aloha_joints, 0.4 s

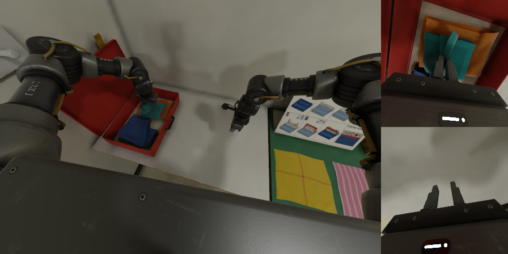R joints 91 18 -120 97 -58 -8 -93, 527 -152 897, 11 3 -99, 98 -17 10, 30. L joints 89 34 -120 84 -59 -17 -41, 615 358 896, 28 20 -94, 0 -98 -20, 7. Torso joints 817. Base. Head 10 58. Camera 118 12 1498, 52 9 -85, 17 -98 0
[1.561, 0.593, -2.088, 1.465, -1.025, -0.301, -0.718, 0.06, 1.595, 0.323, -2.089, 1.699, -1.013, -0.143, -1.616, 0.27, 0.817, 0.000, 0.000, 0.000, 0.175, 1.013]

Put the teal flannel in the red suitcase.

[1.491, 0.591, -2.051, 1.447, -0.928, -0.281, -0.727, 0.04, 1.595, 0.322, -2.089, 1.699, -1.013, -0.143, -1.616, 0.27, 0.817, 0.000, 0.000, 0.000, 0.175, 1.013]
